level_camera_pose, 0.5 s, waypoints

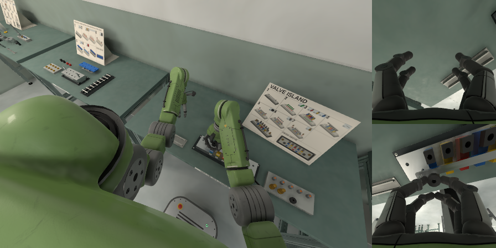R 137 647 314, -7 99 -8, 70 -1 -72, 22, tips 18 -18 147, 18 19 146, -18 8 142, -18 -6 142. L -33 670 576, 0 100 0, 16 0 -99, 85, tips 18 50 146, 18 -51 147, -18 -50 147, -18 50 147. Base. Camera 770, 0 82 57, 100 0 0
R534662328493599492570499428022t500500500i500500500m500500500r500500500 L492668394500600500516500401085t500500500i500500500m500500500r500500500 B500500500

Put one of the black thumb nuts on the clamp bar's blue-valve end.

R527663333492599493570500428007t500507498i501491498m500502502r500498501
